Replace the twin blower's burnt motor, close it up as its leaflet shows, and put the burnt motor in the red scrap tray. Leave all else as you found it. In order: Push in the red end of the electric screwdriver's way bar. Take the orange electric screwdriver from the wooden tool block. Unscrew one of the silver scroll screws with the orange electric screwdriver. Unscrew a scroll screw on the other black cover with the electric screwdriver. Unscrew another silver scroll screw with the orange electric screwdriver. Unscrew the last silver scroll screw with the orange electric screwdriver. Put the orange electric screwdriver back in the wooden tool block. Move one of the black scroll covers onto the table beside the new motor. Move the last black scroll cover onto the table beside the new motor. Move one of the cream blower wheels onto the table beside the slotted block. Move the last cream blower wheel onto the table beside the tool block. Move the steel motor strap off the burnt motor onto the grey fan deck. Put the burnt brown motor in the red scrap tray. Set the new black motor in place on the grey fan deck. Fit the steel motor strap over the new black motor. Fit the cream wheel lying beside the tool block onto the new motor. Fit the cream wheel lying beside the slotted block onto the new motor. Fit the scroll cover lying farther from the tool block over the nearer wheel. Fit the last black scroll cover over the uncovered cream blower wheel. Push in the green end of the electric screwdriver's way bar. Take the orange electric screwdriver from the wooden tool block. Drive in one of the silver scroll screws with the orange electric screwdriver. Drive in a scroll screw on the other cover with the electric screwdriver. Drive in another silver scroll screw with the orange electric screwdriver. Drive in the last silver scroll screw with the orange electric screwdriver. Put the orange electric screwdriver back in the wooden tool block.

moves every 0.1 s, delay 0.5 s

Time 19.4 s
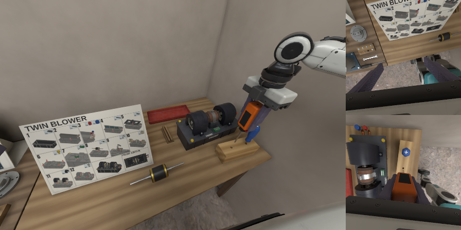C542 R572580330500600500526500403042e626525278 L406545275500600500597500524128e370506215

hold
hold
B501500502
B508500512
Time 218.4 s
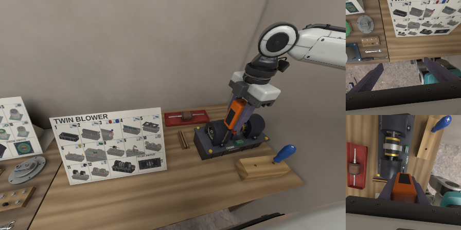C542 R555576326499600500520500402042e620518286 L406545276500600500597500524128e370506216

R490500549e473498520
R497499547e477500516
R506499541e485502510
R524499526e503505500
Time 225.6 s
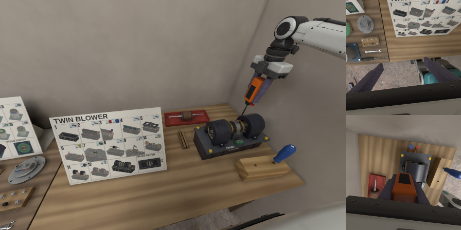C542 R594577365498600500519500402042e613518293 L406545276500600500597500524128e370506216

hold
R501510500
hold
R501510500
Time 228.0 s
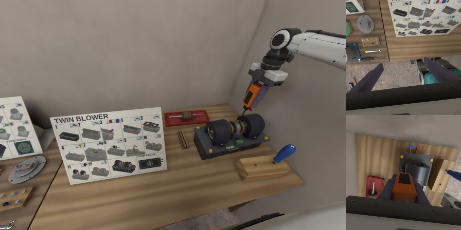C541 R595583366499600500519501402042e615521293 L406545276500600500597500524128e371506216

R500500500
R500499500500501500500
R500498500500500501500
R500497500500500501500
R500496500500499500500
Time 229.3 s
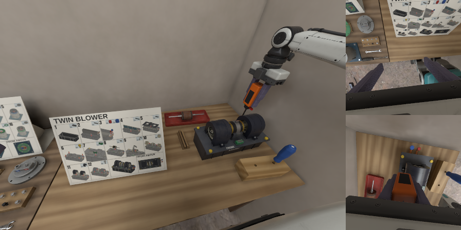C542 R595582365498600500523500403042e614521293 L406545276500600500597500524128e370506216

R500486500
R500474500
R500463499
R499454499e490480503
R499450498e488478502
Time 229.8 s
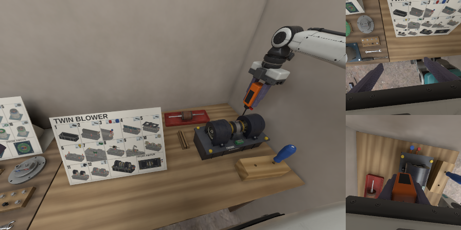C542 R594582365499600500523500403042e614521293 L406545276500600500597500524128e370506216

R495455489e495483497
R490467478e505490490
R485486468e516499483
R481504460
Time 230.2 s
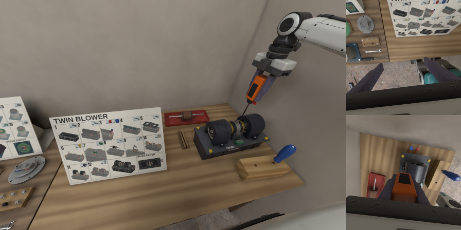C542 R594571365498600500523500403042e613517293 L406545276500600500597500524128e370506216

R480514456
R479518455
R479520455
R480522458
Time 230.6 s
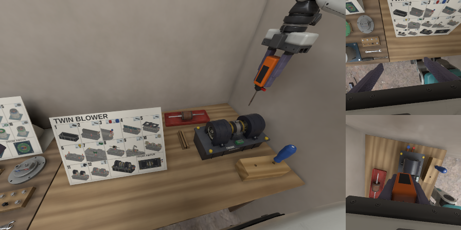C542 R592552361499600500523501403042e611510292 L406545276500600500597500524128e371506216

R484524468
R489526479
R495522489
R498514496
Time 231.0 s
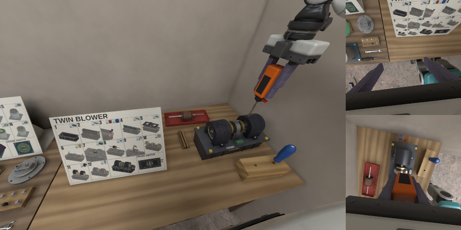C542 R583557342499600501523501403042e621516282 L406545276500600500597500524128e370506216

R499507498
hold
R500499500
hold
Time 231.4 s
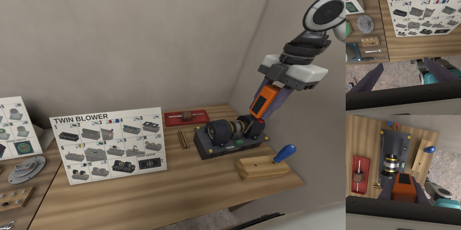C541 R576568328499600501523501403042e627523276 L406545276500600500597500524128e370506216

hold
hold
B497500495
B489500481
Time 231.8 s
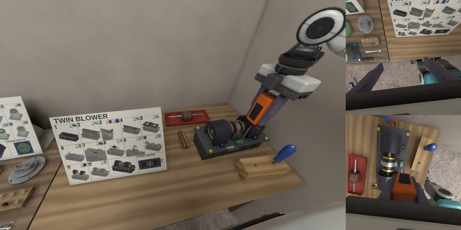C542 R576572327499600500523500403042e628524275 L406545276500600500597500524128e370506216

R501498499 B480501465
R502498497 L502498498 B476501457
B478501461
B486500476
hold
R498500502 L498502501
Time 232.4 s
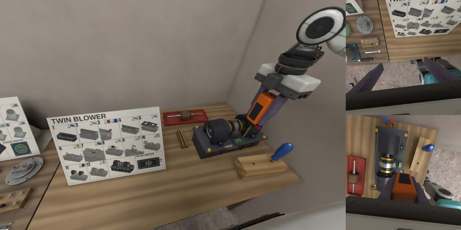C542 R576572327499600500523500403042e628524275 L406545275500600500597500524128e371506215

hold
R500499500
hold
hold
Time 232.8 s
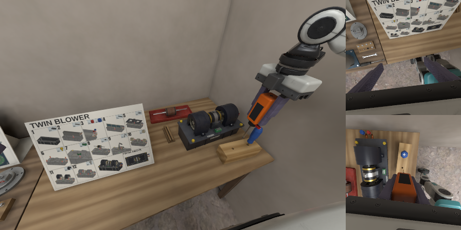C541 R576572327498600501523501403042e627525276 L406545276500600500597500524128e370506217

hold
R498505500
R497512500
R495521501
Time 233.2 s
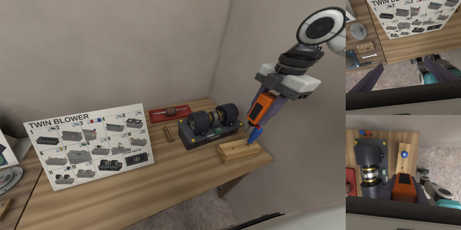C542 R576572327499600500523500403042e628524275 L406545275500600500597500524128e370506216

R493527502500501500500
R495523501
R497515500
R499506500
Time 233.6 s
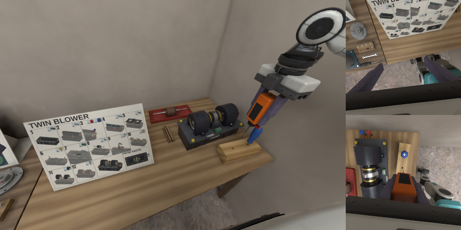C542 R576573327499600500523500403042e628525275 L406545275500600500597500524128e370506216

hold
R500499500
hold
hold
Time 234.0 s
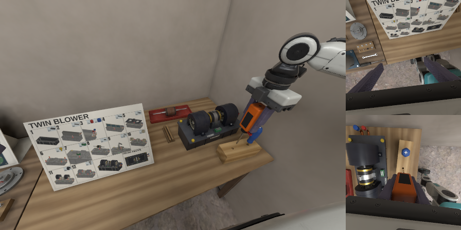C542 R573583328499600500523500403042e627527276 L406545275500600500597500524128e370506216

hold
R500498500
R499498501
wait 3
R500502500
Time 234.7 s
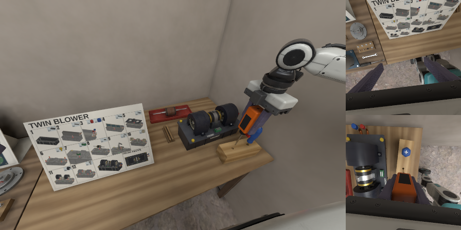C542 R573585328499600500522500403042e628527276 L406545275500600500597500524128e370506216

R500507500
R500511500
R500514500
R500513499
R500510499
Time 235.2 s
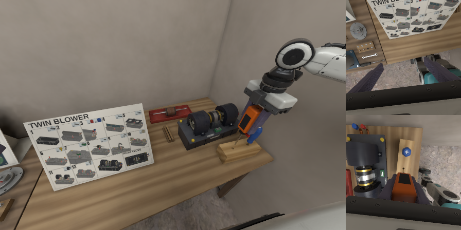C542 R573585328499600500522500403042e627527276 L406545275500600500597500524128e370506216

R500508500
R500506500
hold
R500500500
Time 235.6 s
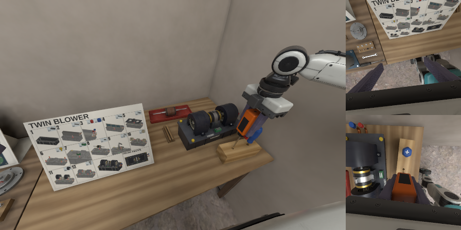C542 R573590328499600500522500403042e628528276 L406545275500600500597500524128e370506216

hold
hold
R500503500
R500508500
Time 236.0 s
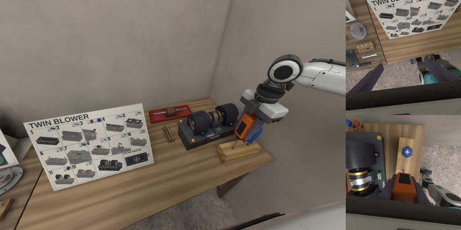C542 R573594328499600500522500403042e628529276 L406545275500600500597500524128e370506216

R500516500
R500521500
R500521499
R500516499
R500511500
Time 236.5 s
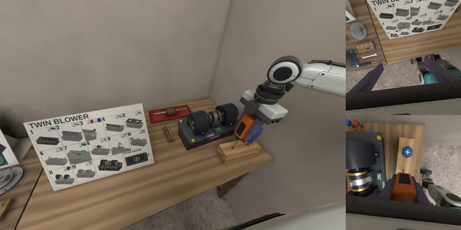C542 R573595328499600500522500403042e628529276 L406545275500600500597500524128e370506216

R500509500500500500534
hold
hold
hold
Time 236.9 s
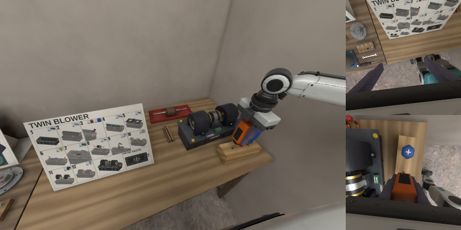C542 R573604328499600500523500403042e628531276 L406545275500600500597500524128e370506216

hold
hold
hold
hold
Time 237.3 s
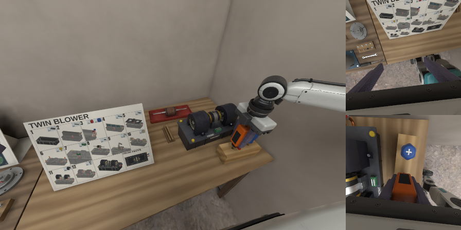C542 R573608328499600500523500403042e628532276 L406545275500600500597500524128e370506216

hold
hold
R500494500
R500486500e499494500
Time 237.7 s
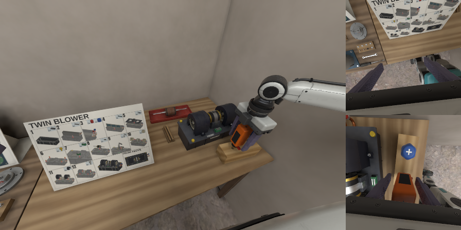C542 R573608328499600500523500403076e628532276 L406545276500600500597500524128e370506216

R499473500
R500461500
R500453499
R500450500
R500452500
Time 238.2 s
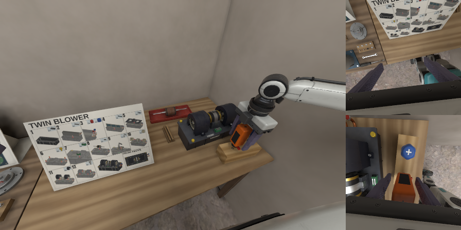C542 R573606328499600500522500403076e628532276 L406545275500600500597500524128e370506216

R500457500
R500469500
R500482500e497491502
R500492500
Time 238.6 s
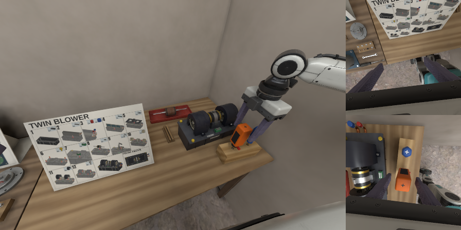C542 R573588328499600500522501403076e628528276 L406545276500600500597500524128e370506216

hold
hold
hold
hold
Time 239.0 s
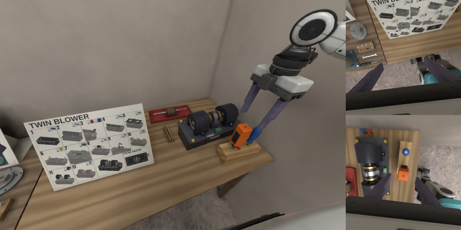C541 R573572328499600500523500403076e626524278 L406545275500600500597500524128e370506216

hold
hold
hold
hold
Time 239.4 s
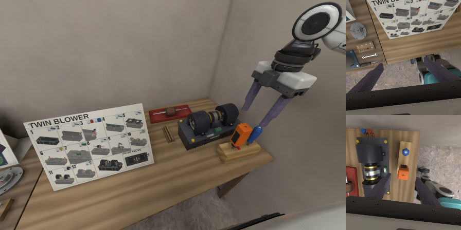C542 R573570328499600500523500403076e626522278 L406545275500600500597500524128e370506216

hold
hold
hold
hold
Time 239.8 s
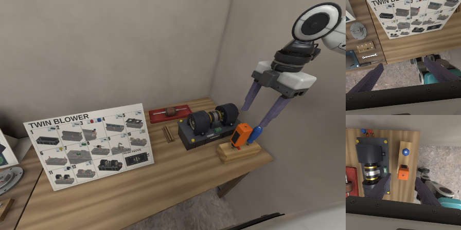C542 R573570328499600500523500403076e626522278 L406545276500600500597500524128e370506216

hold
hold
hold
hold
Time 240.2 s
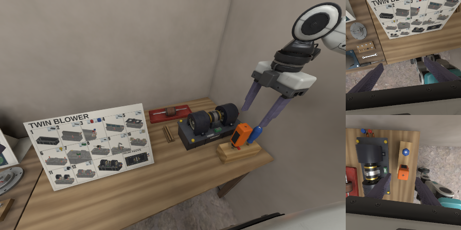C542 R573570328499600500523500403076e626522278 L406545275500600500597500524128e370506216

done
